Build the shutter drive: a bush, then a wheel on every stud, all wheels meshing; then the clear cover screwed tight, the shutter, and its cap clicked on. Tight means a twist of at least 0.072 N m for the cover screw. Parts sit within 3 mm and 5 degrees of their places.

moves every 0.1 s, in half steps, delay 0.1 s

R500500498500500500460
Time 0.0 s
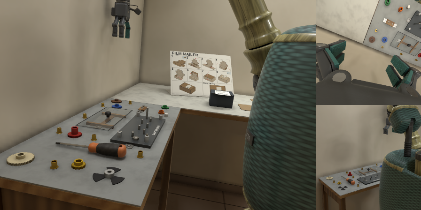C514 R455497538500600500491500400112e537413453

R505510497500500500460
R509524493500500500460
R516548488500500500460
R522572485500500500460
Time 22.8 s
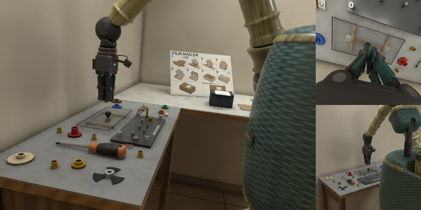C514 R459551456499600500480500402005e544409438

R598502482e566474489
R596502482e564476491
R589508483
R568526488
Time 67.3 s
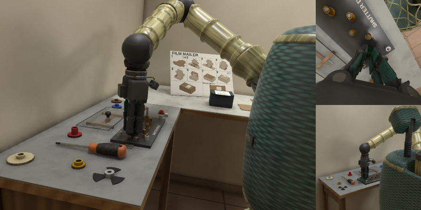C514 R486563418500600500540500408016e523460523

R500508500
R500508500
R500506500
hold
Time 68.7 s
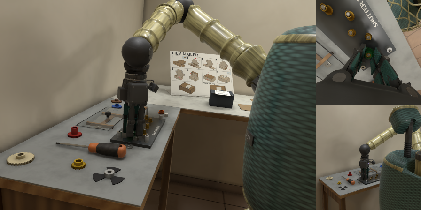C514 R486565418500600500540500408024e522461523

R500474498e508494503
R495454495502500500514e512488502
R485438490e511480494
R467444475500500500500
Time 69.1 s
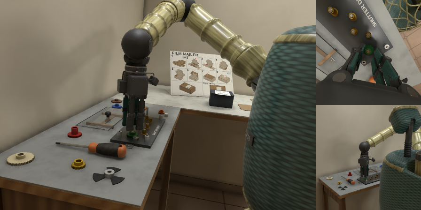C514 R485558417500600500540500408038e523460523

R444464457
R427484447e452494440
R420494442e445502435
R420500442500502500500e445504433
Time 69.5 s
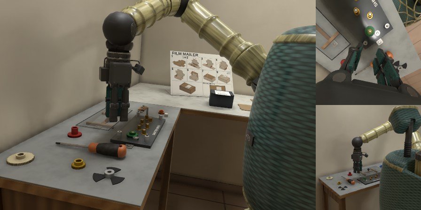C514 R474551409500600500540500408038e518456515

R418500440e445508431
R416502439e447512432
R416502441e451514432
R418500442e453516433
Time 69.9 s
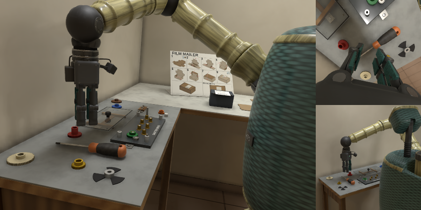C514 R454551395501600501539500408038e506458499

R418500440e456518431
R418502440e456520429
R418502442e460522429
R427506449e465522434
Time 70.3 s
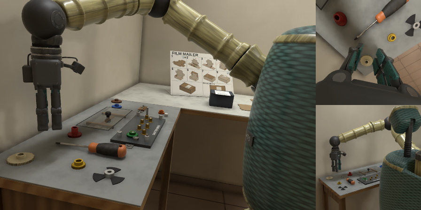C514 R436551382501600500539500408038e496462484

R441512459e471522447
R462522472e479522467
R482532487e488518486
R496530497e494512497
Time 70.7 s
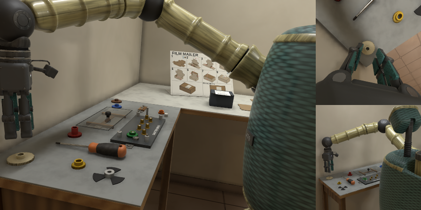C514 R425554374501600500539500408038e489467471

R500514502e500504502
R500502500e500500502
Re500500502
hold
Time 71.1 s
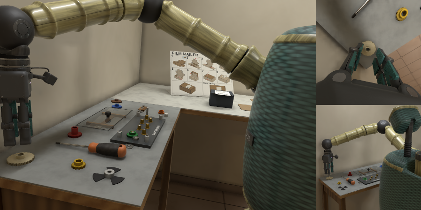C514 R424557374501600500539500408038e488469471

R500506500500500502492
R500516500
R500530500
R498542500
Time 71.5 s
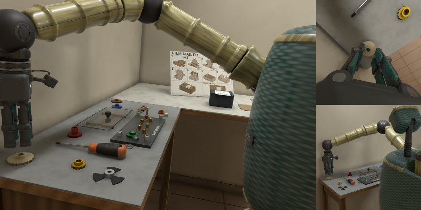C514 R424560374500600500539500408030e488469471

R498542500e490524501
R500532502
R502520502
hold
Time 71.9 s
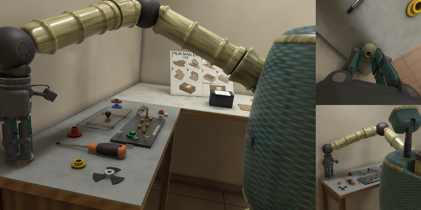C514 R424568375500600500539500408030e486473471

hold
hold
R500500498500500500470
hold
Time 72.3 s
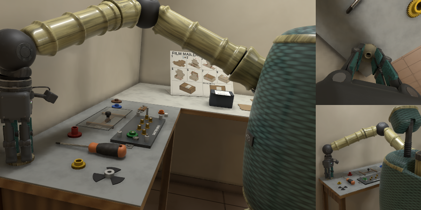C514 R424568374500600500539500408030e486473471

hold
hold
hold
hold
R500480500
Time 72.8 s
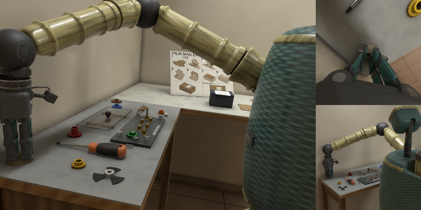C514 R424568374500600500539500408016e486473470

R500458500
R505436505e515472510
R516426512e521468521
R538440528e530464541
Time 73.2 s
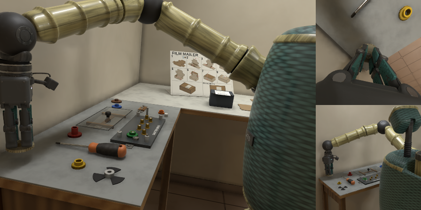C514 R425558375499600500539500408016e488469471

R562460543500502498500e538464558
R577482556e540470571
R584496561e544476575
R588500563e547480578
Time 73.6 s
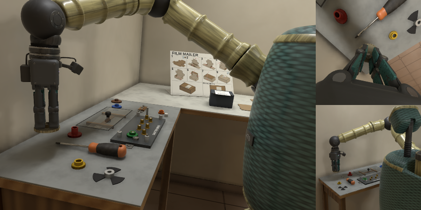C514 R439551385499600500539500408016e496462483

R590500564e550482576
R588500561e550484574
R588502561e552488572
R586502563e554492573
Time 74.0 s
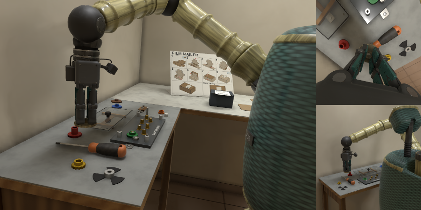C514 R458551399499600500539500408016e507457500

R586500563500502498500e558494571
R588500561e560496571
R588500561e563500570
R586502561e563504570
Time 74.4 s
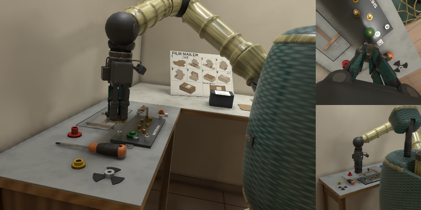C514 R477551412499600500538500408016e520456516

R580504558e561510566
R566522546
R546540531
R522544515
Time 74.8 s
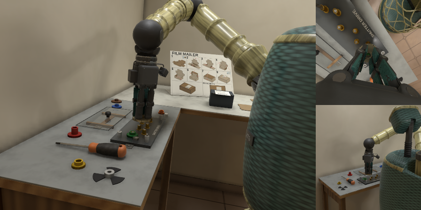C514 R493554424499600500538500408016e532458530

R505536505
R502520500e490512501
R500506500
R500500500
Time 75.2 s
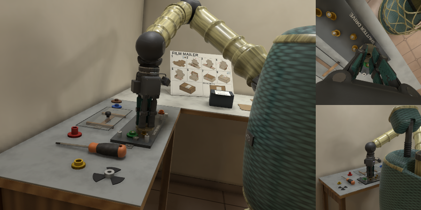C514 R495560425500600500538500407016e532461531

hold
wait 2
R500500500
R498502500
R498506500
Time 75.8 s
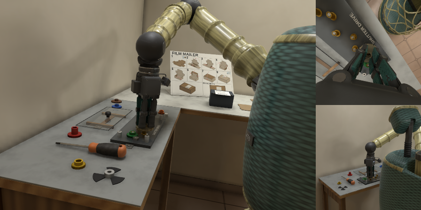C514 R495561425500600500538500407016e532461532

R498508500
R500508500
R500508500
R500510500
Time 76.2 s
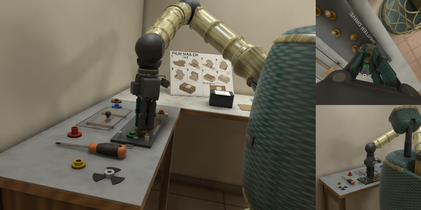C514 R494562425500600500538500407016e531461531

R500510500
R502510498
R500510498
hold
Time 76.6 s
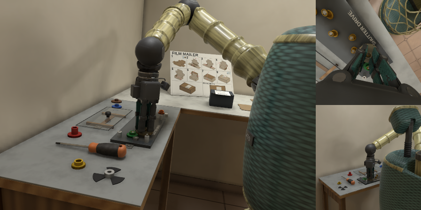C514 R494565425500600500538500408016e530462531

R500502500
hold
hold
hold
R500500500500500500510
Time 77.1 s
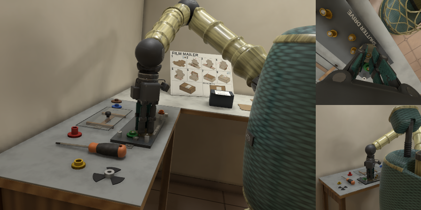C514 R494565425500600500538500407016e530462531

R500500500500500500508
hold
hold
R500490498
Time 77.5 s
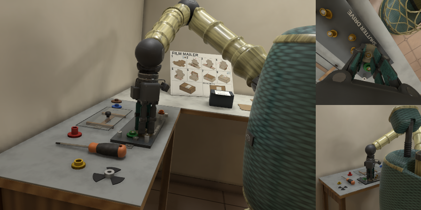C514 R494565425500600500538500407024e530462531

R500474498
R501456504500500500514e523492511
R504440515e537492524
R509442538e555498540
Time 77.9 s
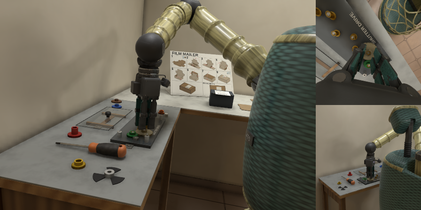C514 R494560426500600500538500407028e532461532

R515462565e570516559
R518482583e579536570
R519494592500502500500e584550573
R521498594e587558569
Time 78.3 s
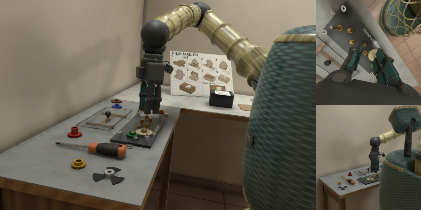C514 R497551439500600500538500407038e547464544

R523500594e589564568
R522500596e588570559
R520500596502502498500e589574555
R520500596e590582551
